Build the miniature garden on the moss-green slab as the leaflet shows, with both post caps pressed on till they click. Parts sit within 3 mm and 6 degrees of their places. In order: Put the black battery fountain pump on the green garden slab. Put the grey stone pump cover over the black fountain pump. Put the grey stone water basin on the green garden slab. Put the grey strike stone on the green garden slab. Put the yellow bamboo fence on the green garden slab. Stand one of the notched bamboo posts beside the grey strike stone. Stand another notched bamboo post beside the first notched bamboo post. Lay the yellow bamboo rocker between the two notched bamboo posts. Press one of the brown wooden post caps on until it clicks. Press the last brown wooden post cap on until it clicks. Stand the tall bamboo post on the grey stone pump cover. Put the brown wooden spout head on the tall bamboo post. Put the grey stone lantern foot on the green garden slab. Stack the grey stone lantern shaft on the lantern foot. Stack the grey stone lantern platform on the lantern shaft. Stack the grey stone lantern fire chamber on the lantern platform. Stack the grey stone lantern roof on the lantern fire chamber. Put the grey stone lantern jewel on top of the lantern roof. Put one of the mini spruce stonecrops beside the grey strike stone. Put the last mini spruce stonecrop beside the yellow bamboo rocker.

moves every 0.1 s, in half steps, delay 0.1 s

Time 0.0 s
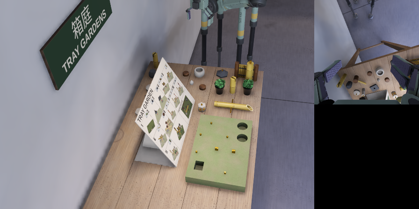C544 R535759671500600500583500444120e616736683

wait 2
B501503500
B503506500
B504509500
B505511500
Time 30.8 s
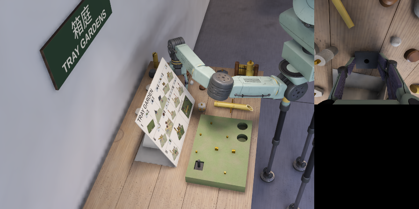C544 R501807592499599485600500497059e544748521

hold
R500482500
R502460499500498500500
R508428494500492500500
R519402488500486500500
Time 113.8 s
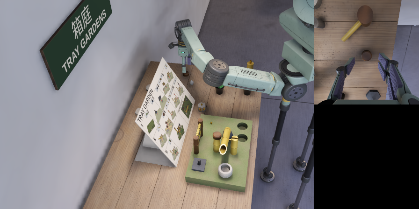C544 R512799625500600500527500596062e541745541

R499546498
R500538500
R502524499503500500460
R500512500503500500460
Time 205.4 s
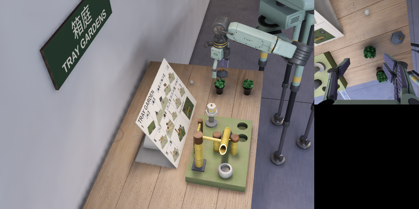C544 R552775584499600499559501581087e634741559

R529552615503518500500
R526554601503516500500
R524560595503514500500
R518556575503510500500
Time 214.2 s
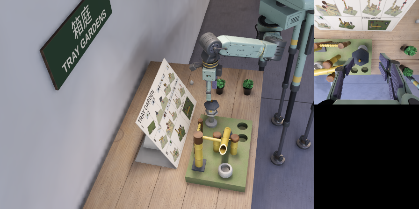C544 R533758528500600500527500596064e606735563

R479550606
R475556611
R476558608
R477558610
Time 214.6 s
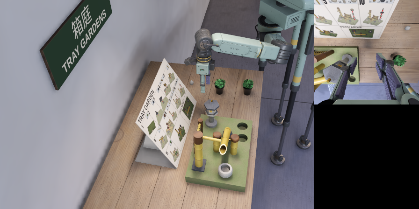C544 R529769551500600499527500596050e613738560

R477556607
R476560613
R477558610
R476558608
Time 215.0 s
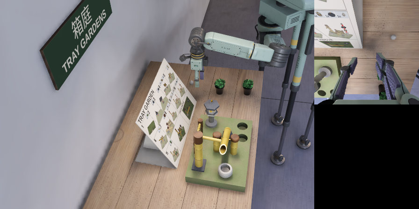C544 R524781575500600500527500596050e611741559

R476558608
R478554601
R483544585
R487532561
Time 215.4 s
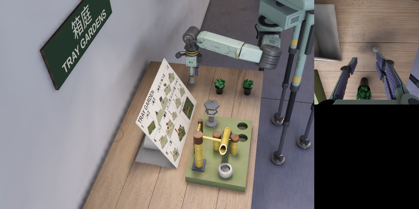C544 R520793597500600500527500596050e602744560

R493518533
R497508515
hold
hold
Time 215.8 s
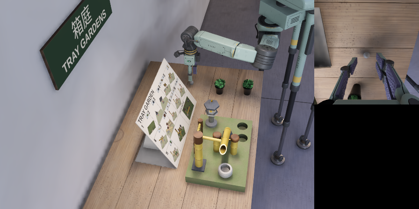C544 R518797604500600500527500596050e597744561

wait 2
R500512500500500500487
R500526500
R500540500
R500546500
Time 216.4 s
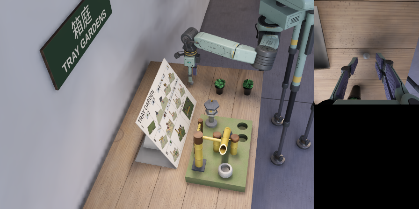C544 R518800604500600500527500596045e597746561

R500536500
R501522502500500500463
R500512500
hold
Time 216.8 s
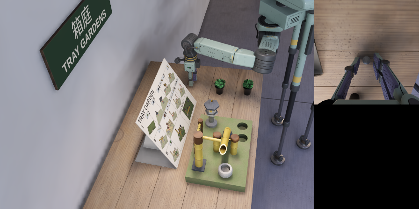C544 R518807604500600500527500596034e597749560

R500500500
hold
R500500500
hold
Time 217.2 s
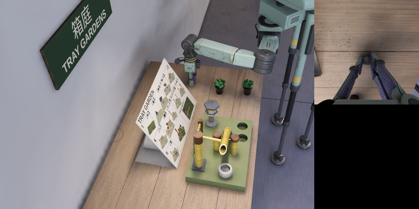C544 R518808604500600500527500596020e597750560

R500498500
R502482499
R501462492
R507442467
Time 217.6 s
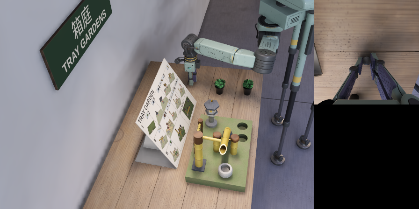C544 R518807604500600500527500596019e597749560

R513430436
R519430411
R522434399
R523438393
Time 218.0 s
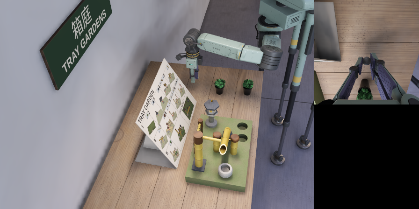C544 R521792591500600501527499596019e605744559

R523440390
R523442390
R523442390
R523442390
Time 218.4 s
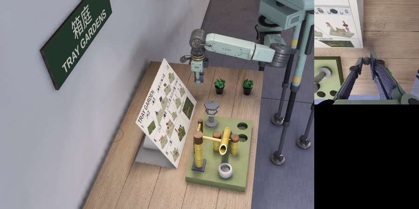C544 R526779567500600501527499596019e612741559

R524440387
R522442391
R522444391
R521450394
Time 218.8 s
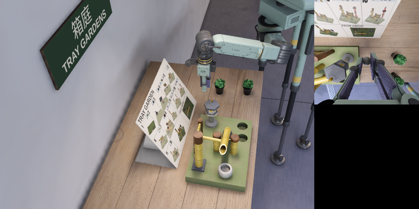C544 R531765543500600502527498596019e612738561

R519460401
R514484428
R507504457
R502510480
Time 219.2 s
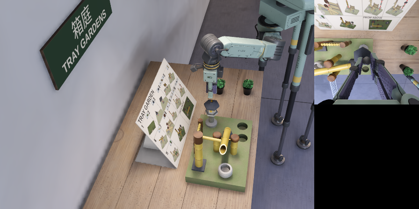C544 R535757523500600502527498596019e605735563

hold
hold
hold
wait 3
R499502498
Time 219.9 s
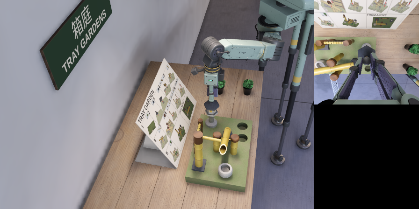C544 R535758520500600500527500596019e605735563

R499504498
R499506498
R500508500
R500510500
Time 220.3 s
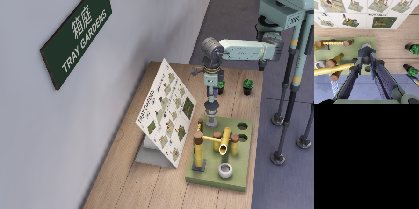C544 R535759520500600500527500596019e604736563

R500510500
R500510500
R500510500
R500508500
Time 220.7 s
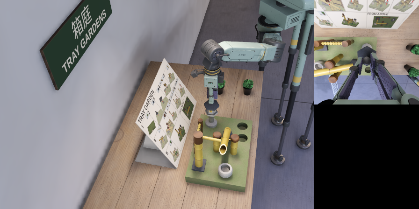C544 R535762520500600500527500596019e606737562

hold
R500502500
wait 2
R500502500500500500514
hold
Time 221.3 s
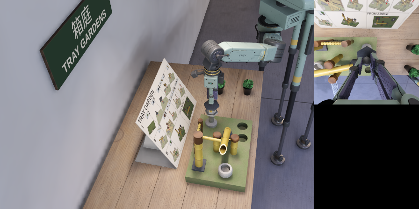C544 R535762520500600500527500596019e606737562

hold
hold
hold
hold
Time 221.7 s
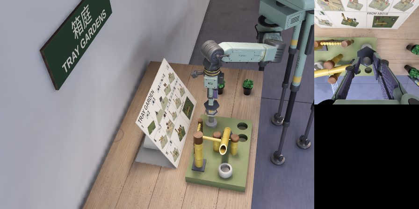C544 R535762520500600500527500596034e606737562

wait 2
R500490500
R500476500
R504460505
R508448514
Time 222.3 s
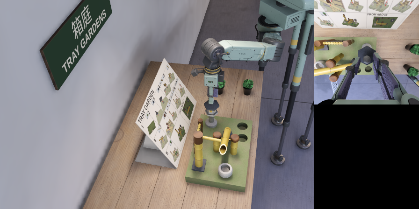C544 R535759520500600500527500596034e605736563

R521458530500500500540e529468511
R542490553500500500540
R557520572500500500540
R564538585500500500540
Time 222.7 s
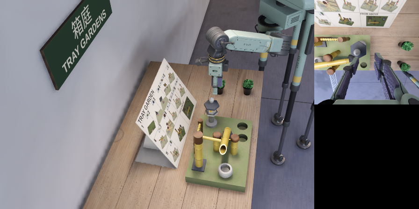C544 R542753529500600500527500596045e613730564

R568546589502500499533
R570550592
R569550591
R568550589e584536503
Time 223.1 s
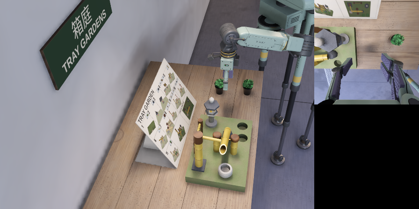C544 R556763548500600499527501596080e637733563

R569550591
R565550589
R565550589
R561544581
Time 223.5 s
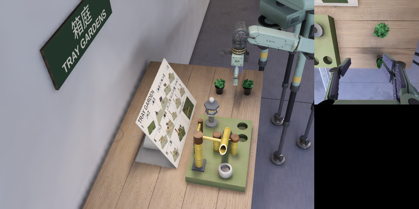C544 R571774567500600499527501596083e655739565

R550538567
R534526547
R518516526
R509506511
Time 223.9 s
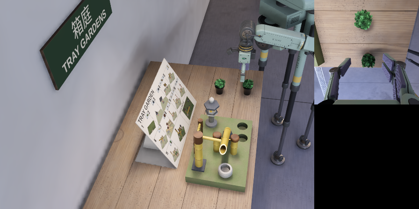C544 R581781579500600499527501596083e666744568

hold
R500500500
hold
hold
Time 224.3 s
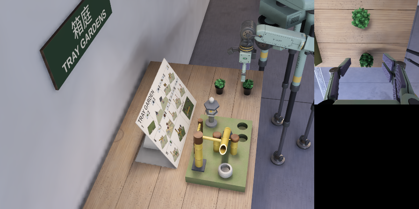C544 R581781580500600500527500596083e667744568

hold
R504512499
R510526497500500500488
R521542494e530518512
R530554489e545506528
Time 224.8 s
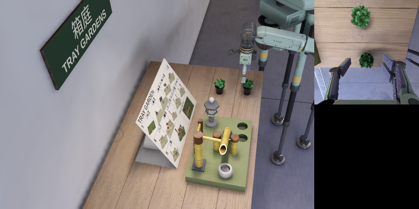C544 R582784580500600500527500596082e669746568

R525556493e540506525
R513552497e523514510
R504538499
R502522499500500500479
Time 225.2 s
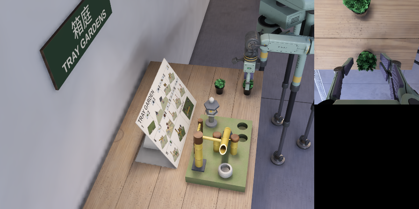C544 R587796578500600500527500596071e676748572

R500512500
hold
hold
R500500500
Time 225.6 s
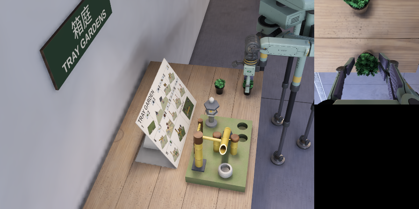C544 R587799578500600500527500596060e676750572

hold
hold
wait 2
R500500500500500500497
hold
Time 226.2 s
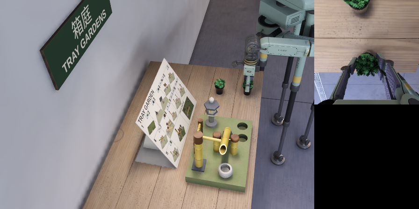C544 R587799578500600500527500596049e676750572

hold
hold
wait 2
R499482498
R498464491
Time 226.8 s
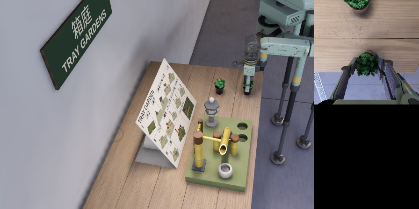C544 R587799578500600500527500596048e676750572

R490456462
R482456428
R473464401
R471474385
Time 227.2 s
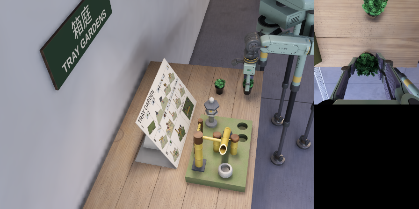C544 R584789567500600500527500596048e673747571

R469482379
R468486378
R468486375
R469488377
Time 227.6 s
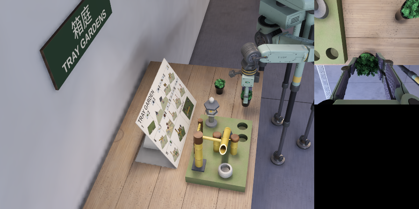C544 R577785541501600501527499596048e662747565

R470494384
R473502397
R480512426
R488520459
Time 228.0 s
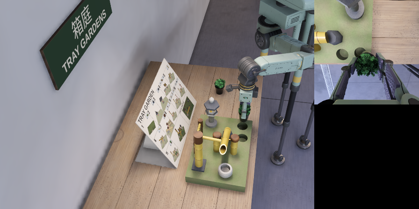C544 R570784517501600502527498596048e647747559

R495516481
R499506496
hold
hold
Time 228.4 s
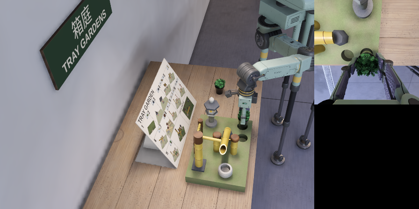C544 R569787513500600500527499596048e644749558

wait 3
R500502500
R499506498
R500508497
R500510500
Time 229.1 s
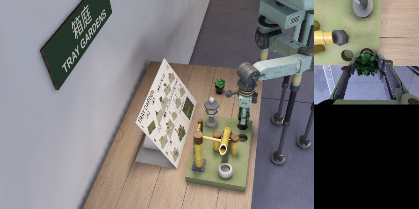C544 R569787513500600500527500596048e645749558

R500510500
R500510500
R500510500
R500510500
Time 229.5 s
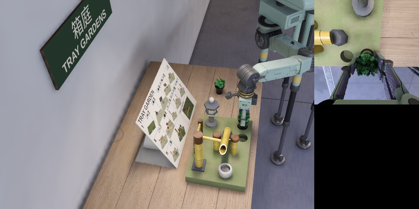C544 R569790513500600500527500596048e645750558

R500510500
R500512500
R500512500
R500510500
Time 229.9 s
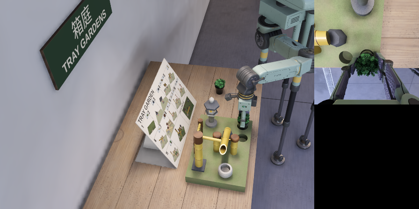C544 R569792513500600500527500596048e645751557

R500510500
R500510500
R500510500
R500510500
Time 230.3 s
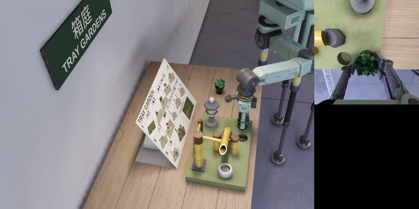C544 R569795513500600500527500596048e646752557

R501508502
hold
R500500500
hold
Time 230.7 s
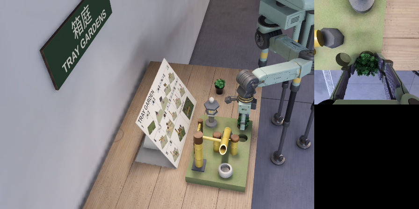C544 R569796513500600500527500596048e646753557

hold
hold
R500500500500500500519
hold
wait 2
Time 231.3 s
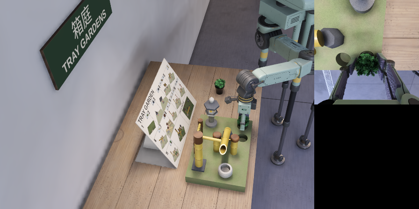C544 R569796513500600500527500596057e646753557

hold
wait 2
R500498500
R500490500
R500476500
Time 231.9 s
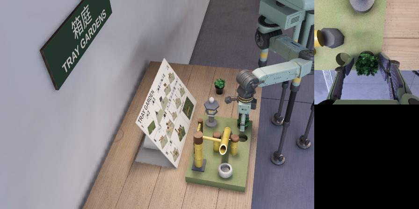C544 R569796513500600500527500596067e646753557

R500454500
R500430500
R495426517500500500516
R485440542
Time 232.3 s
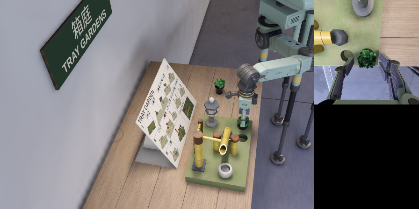C544 R570786513500600500527500596067e644748558

R476464570
R468478596
R462490611
R462496616
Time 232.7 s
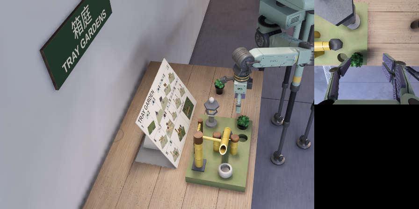C544 R565777528500600500527500596083e645743560

R462500616
R461502615
R461500615
R460502618
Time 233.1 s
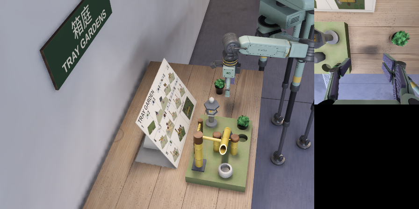C544 R557776553500600499527501596083e644739561

R464506612
R465512604
R471518583
R482524552e473522485
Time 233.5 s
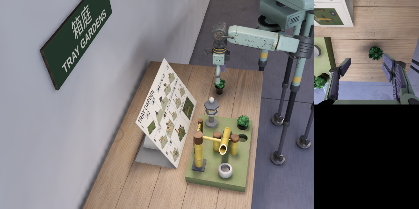C544 R549777578501600499527501596083e636734562

R492522522e482536481
Re491522489
R500502503
hold
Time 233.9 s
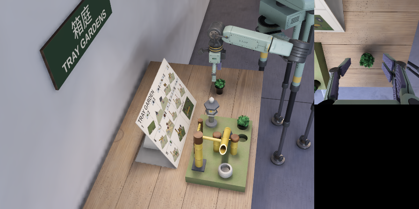C544 R547781585500600500527500596083e632738560

hold
hold
R502512499500508500500
R509526498500518500488
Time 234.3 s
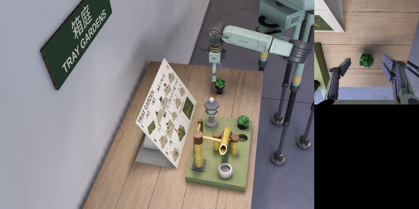C544 R547782585500600500527500596083e632738560

R522542496500532500500
R531552494500540500500
R523556494500528500500
R510552497
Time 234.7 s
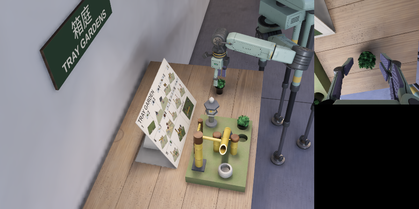C544 R552791584500600500549500587071e636746557

R504538499
R501522502500500500479
R500510500
R500506500
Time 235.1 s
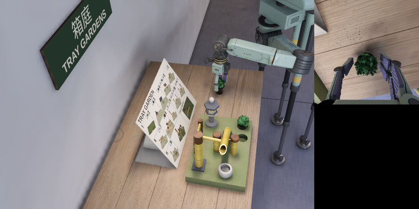C544 R553799584500600500551500586069e637751556

hold
R500500500
hold
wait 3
R500500500500500500497
